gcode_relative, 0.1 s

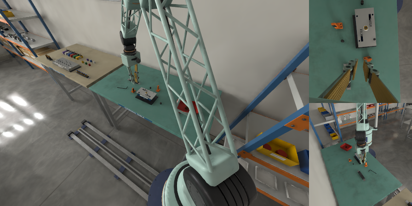R 858 64 101, -2 0 -100, -41 91 1, 23. Base. Head -21 48. Camera 54 182 686, 63 -24 -74, -35 -94 0

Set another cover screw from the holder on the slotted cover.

G91 G1 X22.0 Y0.1 Z-2.8 A0.1 B0.0 C-1.7 S23.1
